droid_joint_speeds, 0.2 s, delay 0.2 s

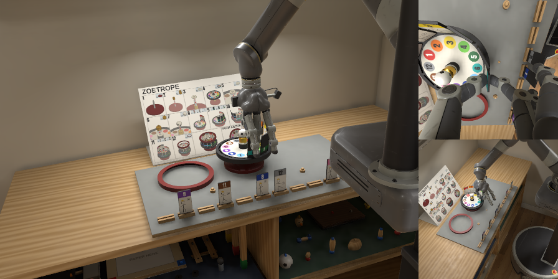R joints -9 42 19 101 -30 49 -163, 559 230 906, -4 1 -100, -99 -12 4, 0, tips 0 -12 175, 30 95 176, 0 8 177, -30 99 175. Torso joints 812. Base. Camera -548 529 1414, 91 -13 -40, -17 -98 -7

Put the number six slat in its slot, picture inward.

[0.00, 0.02, 0.00, -0.01, 0.00, 0.00, 0.00, 1.00, 0.000, -0.080, 0.035, 0.000, 0.000, 0.000, 0.000, 0.125, 0.060, 0.000, 0.000, 0.000, 0.000, 0.000, 0.000, 0.00]
